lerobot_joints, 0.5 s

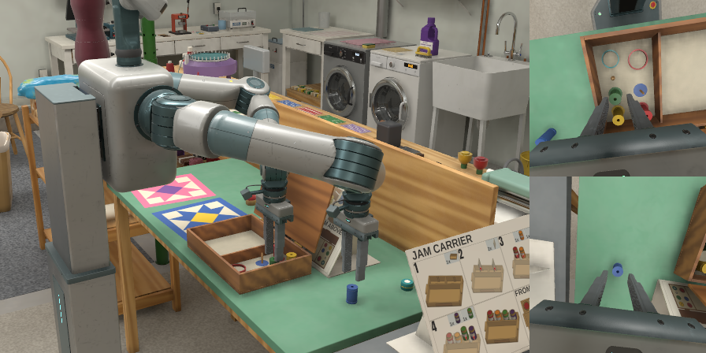R joints 85 62 -112 114 -104 66 -125, 501 -369 90, 0 0 -100, 0 100 0, 47. L joints 83 -6 -115 103 77 -69 114, 397 -135 70, 0 1 -100, -1 100 1, 43. Torso joints 808. Base. Camera -477 -1597 913, 47 81 -34, 87 -50 0
{"right_j1.pos": 84.6, "right_j2.pos": 61.7, "right_j3.pos": -112.2, "right_j4.pos": 113.8, "right_j5.pos": -104.3, "right_j6.pos": 66.4, "right_j7.pos": -124.7, "right_grip.pos": 37, "left_j1.pos": 82.9, "left_j2.pos": -6.3, "left_j3.pos": -114.8, "left_j4.pos": 103.0, "left_j5.pos": 76.9, "left_j6.pos": -68.9, "left_j7.pos": 113.8, "left_grip.pos": 34, "t1.pos": 807.7, "forward.pos": 0.0, "left.pos": 0.0, "turn_left.pos": 0.0}

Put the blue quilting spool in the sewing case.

{"right_j1.pos": 84.7, "right_j2.pos": 61.7, "right_j3.pos": -112.1, "right_j4.pos": 113.9, "right_j5.pos": -104.2, "right_j6.pos": 66.5, "right_j7.pos": -124.7, "right_grip.pos": 37, "left_j1.pos": 89.5, "left_j2.pos": 8.2, "left_j3.pos": -115.2, "left_j4.pos": 118.0, "left_j5.pos": 76.9, "left_j6.pos": -68.4, "left_j7.pos": 112.4, "left_grip.pos": 34, "t1.pos": 806.8, "forward.pos": -0.1, "left.pos": 0.0, "turn_left.pos": 0.0}
